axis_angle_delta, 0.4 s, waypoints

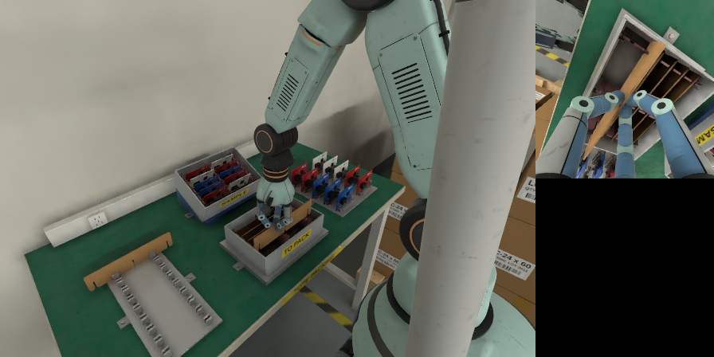R 326 18 104, -2 2 -100, 100 -1 -2, 0, tips 0 -9 146, 5 4 146, -5 4 146. Base. Camera -73 442 627, 59 -59 -54, -71 -70 -1

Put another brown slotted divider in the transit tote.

position: 0.0 0.0 -3.8; rotation: -0.07 -0.30 0.95 0.1; gripper: 3.2; thumb: 0.0 2.5 -1.7; index: -3.0 -1.9 -2.8; middle: 2.8 -1.7 -2.6
base: 0.0 0.0 0.0
